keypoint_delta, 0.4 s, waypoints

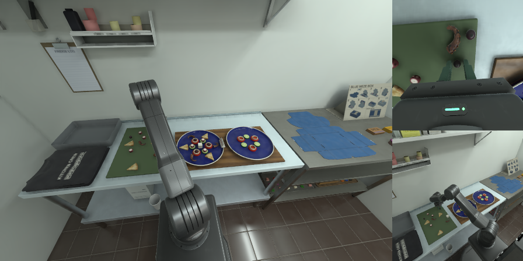R -268 685 753, 0 100 0, 99 0 13, 28. Base. Head -7 42. Camera 718, 0 67 74, 100 0 0

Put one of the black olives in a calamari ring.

R500501500505501500496501499 B500500500 E501500
